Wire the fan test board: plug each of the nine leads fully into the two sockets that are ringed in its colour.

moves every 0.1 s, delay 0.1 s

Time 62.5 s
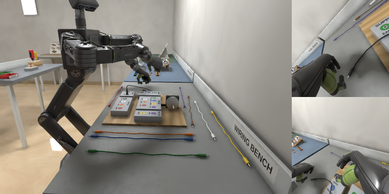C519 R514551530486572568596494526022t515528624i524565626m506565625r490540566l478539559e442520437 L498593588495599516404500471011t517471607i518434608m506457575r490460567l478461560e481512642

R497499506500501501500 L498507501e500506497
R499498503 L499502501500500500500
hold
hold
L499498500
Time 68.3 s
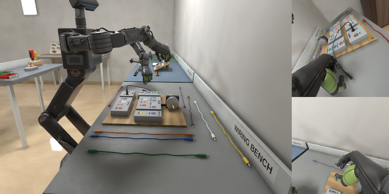C519 R529538533509584553599495490022t515528624i524565626m506565625r490540566l478539559e455508447 L501591584500600500482500598011t517471607i518434608m506457575r490460567l478461560e467508666

L500501498500519499500
L500501498500519499500
L500501498500519500500
L500501499500519500500
L500501498500519500500
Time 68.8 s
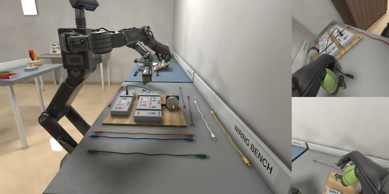C519 R529538533509584553599495490022t515528624i524565626m506565625r490540566l478539559e455508447 L501592582500600500517500598011t517471607i518434608m506457575r490460567l478461560e469515663

L500500498501519500500e511503484
L500501498501519500500
L500501499500519499500
L499502499500519500500
L500501499500518500500
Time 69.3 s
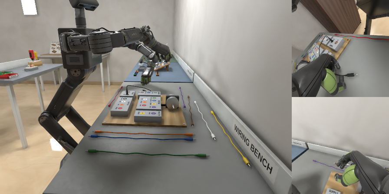C519 R529538533509584553599495490022t515528624i524565626m506565625r490540566l478539559e455508447 L502593582500600500551500586011t517471607i518434608m506457575r490460567l478461560e474518655

L500501499500518500500
L500502499500518500500e509501482
L500505499501515500500
L500507499501511499500
L499508500500507499500
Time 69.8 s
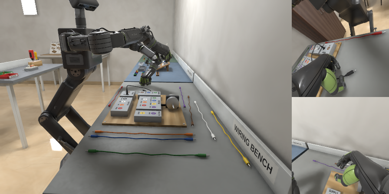C519 R529538533509584553599495490022t515528624i524565626m506565625r490540566l478539559e455508447 L502594581500600500576500565011t517471607i518434608m506457575r490460567l478461560e479520646

L499507501500503500500
L499504501
hold
R499499500
hold
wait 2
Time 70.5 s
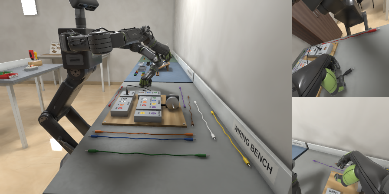C519 R529538533509584553599495490022t515528624i524565626m506565625r490540566l478539559e455508447 L502598581500600500580500560011t517471607i518434608m506457575r490460567l478461560e479522644

hold
R498500500
hold
R499499500
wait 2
R497500501500499500500 L499496500
R495502500501498500500 L498492500
R492505500502496501500 L498487500500499500500
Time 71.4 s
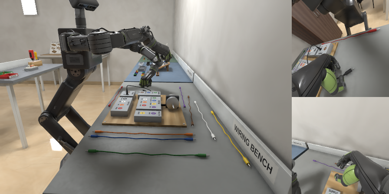C519 R529538533509584554599495491022t515528624i524565626m506565625r490540566l478539559e454508447 L502597581500600500580500560011t517471607i518434608m506457575r490460567l478461560e479522644

R490507500503494501500 L499485501500496500500
R489508500504493500500 L499487501500491500500
R489508500504493500500 L499491501500487500500
R489508500504493500500 L498494502500484500500e493494515
R489509500504493500500e492504494 L498496502500482500500e492494516
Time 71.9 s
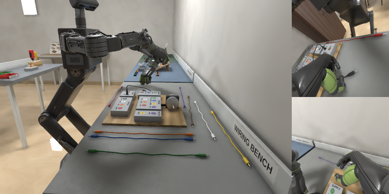C519 R524542533502581559600496501022t515528624i524565626m506565625r490540566l478539559e450511443 L502591581500600500572500569011t517471607i518434608m506457575r490460567l478461560e478519649

R488509500504493501500 L498497502499481500500e492496515
R488508501504493501500 L498498502499481500500
R488509500504493501500 L497499502500481500500
R489509500504493500500 L497499502500481500500
R489508500504493500500 L498498502500481499500
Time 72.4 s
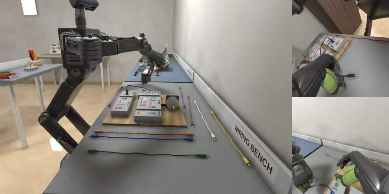C519 R518547533493576565599497514022t515528624i524565626m506565625r490540566l478539559e446514440 L501590582500600500544500590011t517471607i518434608m506457575r490460567l478461560e473516657

R490507500504494500500 L498498502500481500500
R492505501503495500500 L497498502500482500500e493491510
R495503501502497500500 L498498502500482500500
R497501500 L498499502500481500500
L497499503499481500500
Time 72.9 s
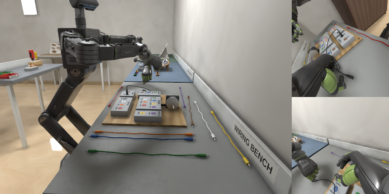C519 R513551533487572568597496524022t515528624i524565626m506565625r490540566l478539559e443517438 L501590583500600501510499599011t517471607i518434608m506457575r490460567l478461560e468513664

L497499503499481499500
L497499502500481500500
L497499501500481500500
L498499502500481500500e497494503
L498499502500481500500
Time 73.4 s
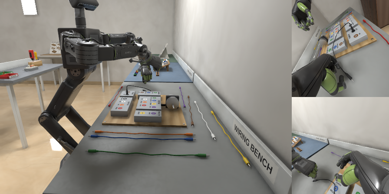C519 R513551533486572568597496524022t515528624i524565626m506565625r490540566l478539559e443518438 L500590584500600500474500597011t517471607i518434608m506457575r490460567l478461560e466507667

L497500502500481501500
L497500502500481500500
L498499502500481500500
L498499502500480500500
L498499502500480500500
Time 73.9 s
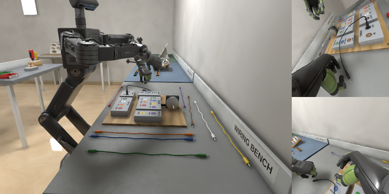C519 R513551533486572568597496524022t515528624i524565626m506565625r490540566l478539559e443518438 L499590585500600500442499582011t517471607i518434608m506457575r490460567l478461560e462511671

L498500502500481499500
L498500502500481500500
L498500502500481500500
L498500502500481500500
L498500502500481500500
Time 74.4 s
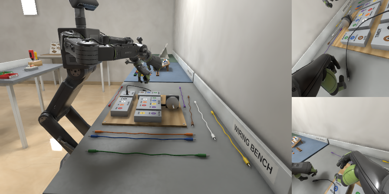C519 R513551533486572568597496524022t515528624i524565626m506565625r490540566l478539559e443518438 L498590586500600500417500556011t517471607i518434608m506457575r490460567l478461560e461518671

L498500501500481500500e507508492
L497500501500481500500
L498500501500481500500
L497501502500481500500
L498501502500481500500e510506487
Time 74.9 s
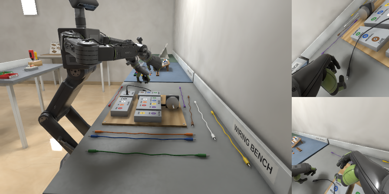C519 R513551533486572568597496524022t515528624i524565626m506565625r490540566l478539559e443518438 L498591587500600500403499522011t517471607i518434608m506457575r490460567l478461560e464524667

L498501502500482500500
L498500502501482500500
L498501502500481500500
L498501501500481500500e509508485
L498501501500481500500e511503483
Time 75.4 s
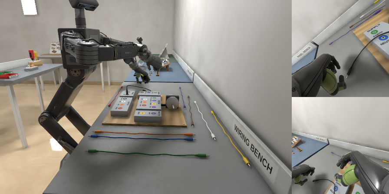C519 R513551533486572568597496524022t515528624i524565626m506565625r490540566l478539559e443518438 L497592588500600500400500491011t517471607i518434608m506457575r490460567l478461560e469528660

L498501502500481500500
L498501502501481500500
L498501502501481500500
L498501501500482500500
L498502501500482500500e505507487
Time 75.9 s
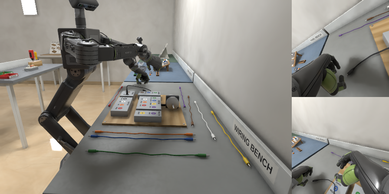C519 R513551533486572568597496524022t515528624i524565626m506565625r490540566l478539559e443518438 L496593589500600501412500452011t517471607i518434608m506457575r490460567l478461560e473532652

L498505501500485500500e506501487
L499508501500489500500e506497491
L499508501500493500500e505496493
L499507501e504496495
hold
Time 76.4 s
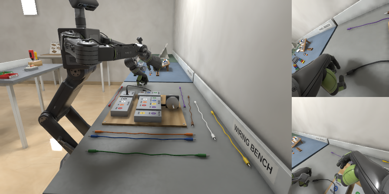C519 R513551533486572568597496524022t515528624i524565626m506565625r490540566l478539559e443518438 L496596589500600500427500432011t517471607i518434608m506457575r490460567l478461560e476533646

hold
L499499501
hold
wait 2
L499500501
hold
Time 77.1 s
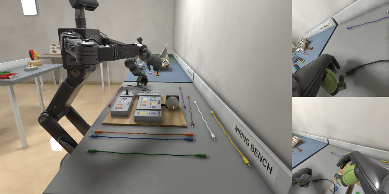C519 R513551533486572568597496524022t515528624i524565626m506565625r490540566l478539559e443518438 L496597589500600500427500432011t517471607i518434608m506457575r490460567l478461560e476533645

hold
hold
L500501500
L501504499500502500500
L503508497500504500500
L504511496499505500500
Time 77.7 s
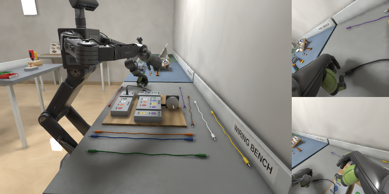C519 R513551533486572568597496524022t515528624i524565626m506565625r490540566l478539559e443518438 L496599589500600501425500433011t517471607i518434608m506457575r490460567l478461560e476533645

L503512496499505500500
L502512497500504500500
L500510499500503500500
L500508500
L500505501
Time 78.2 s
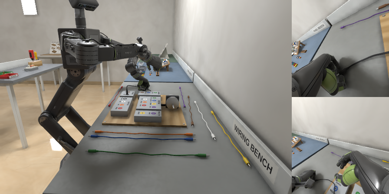C519 R513551533486572568597496524022t515528624i524565626m506565625r490540566l478539559e443518438 L498605587499600500421500439011t517471607i518434608m506457575r490460567l478461560e476535644

L499503500
hold
hold
Lt500495500i500504501
hold
Li500504501
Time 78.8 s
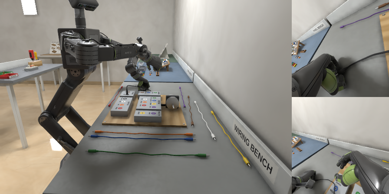C519 R513551533486572568597496524022t515528624i524565626m506565625r490540566l478539559e443518438 L498606587500600500421500439008t517469606i518436607m506457575r490460567l478461560e475536644

Li500504501
Li500505500
Lt500499500
Lt500498500i500505500
Lt500500499i500501500r500500499
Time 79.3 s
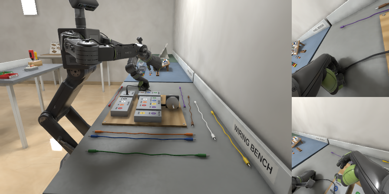C519 R513551533486572568597496524022t515528624i524565626m506565625r490540566l478539559e443518438 L498606587500600500421500439002t517466606i518441607m506457575r490460567l478461560e475536644

Lt501496497i501504498m500500498r500500498l501500498
Lt501492496i501507496m500500497r500500497
L498500500t501491496i501508496m500500497r500500497l501500497
L498497500t501491496i501508497m500500497r500500497
L499492500m500500497r500500497l501500497
